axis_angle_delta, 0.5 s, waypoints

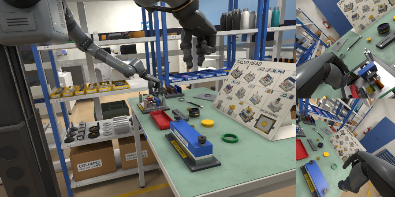R 537 -299 321, -1 0 -100, 90 43 -1, 23, tips 17 19 124, 26 73 125, 6 44 75, -13 40 67. L 547 324 77, 0 -2 -100, -100 -3 0, 6, tips 16 -36 123, 25 -58 125, 6 -58 124, -14 -43 56. Base. Camera 302 -794 377, 17 95 -28, 98 -20 -8

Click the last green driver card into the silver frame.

right position: 0.0 0.0 0.0; gripper: 2.3; thumb: 0.0 0.0 0.0; index: 0.0 0.0 0.0; middle: 0.0 0.0 -0.1; ring: 0.0 0.0 0.0
left position: 0.0 0.0 0.5; rotation: 0.42 -0.66 0.63 0.8; gripper: 0.0; thumb: 0.5 -2.9 -1.3; index: -0.1 1.8 -0.8; middle: 0.0 1.5 -0.8; ring: 0.0 0.0 0.0
